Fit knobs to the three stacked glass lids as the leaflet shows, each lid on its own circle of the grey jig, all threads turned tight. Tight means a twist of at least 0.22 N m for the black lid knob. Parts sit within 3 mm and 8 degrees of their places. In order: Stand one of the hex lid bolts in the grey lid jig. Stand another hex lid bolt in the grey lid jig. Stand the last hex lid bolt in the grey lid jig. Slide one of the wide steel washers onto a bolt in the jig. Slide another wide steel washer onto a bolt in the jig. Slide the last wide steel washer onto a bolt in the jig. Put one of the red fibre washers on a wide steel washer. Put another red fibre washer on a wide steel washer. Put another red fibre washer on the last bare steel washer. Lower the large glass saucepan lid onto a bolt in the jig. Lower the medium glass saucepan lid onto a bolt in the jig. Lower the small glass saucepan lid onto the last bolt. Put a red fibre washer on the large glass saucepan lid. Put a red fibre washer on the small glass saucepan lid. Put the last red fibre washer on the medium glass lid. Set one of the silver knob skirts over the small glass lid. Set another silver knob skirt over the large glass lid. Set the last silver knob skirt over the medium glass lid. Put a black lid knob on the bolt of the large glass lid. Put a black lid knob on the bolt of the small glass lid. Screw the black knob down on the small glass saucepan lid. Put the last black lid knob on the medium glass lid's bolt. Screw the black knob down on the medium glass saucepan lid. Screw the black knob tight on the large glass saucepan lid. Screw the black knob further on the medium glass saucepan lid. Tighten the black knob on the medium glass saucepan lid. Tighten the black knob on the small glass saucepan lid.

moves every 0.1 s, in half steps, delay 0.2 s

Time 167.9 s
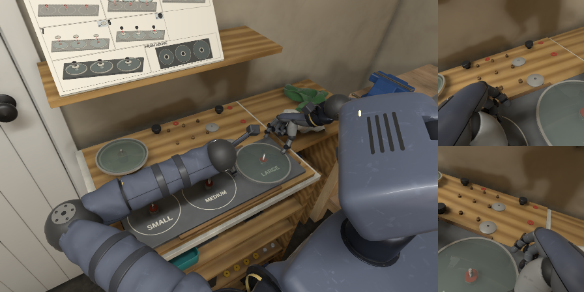C543 R549648414464591478449500586048t515504624i515590626m506543574r490541566l479539559e655618395 L508649390536591521551500414048t516496624i515410626m507456574r490460566l479460560e435617310

R375500501m500500499 L378492503
R375506501 L377496502e478496427
R376508499e372508537 L377498502r500500499e484494432
R374510498e375504525 L378498503e488498442
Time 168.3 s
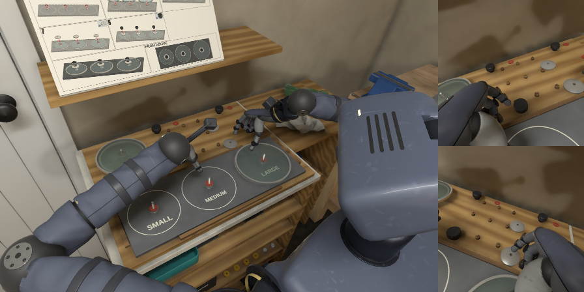C543 R522647414464591478449501586049t515503625i515591626m506544574r490541566l479539559e628623410 L482647391536591521551500414050t516497625i515409626m506456574r490460567l479461560e428617293

R375510501e376504513 L378498503e490500454
R375512501e378506503 L378502503
R375510501e382504494 L378504503
R375510501e380500484 L378508503
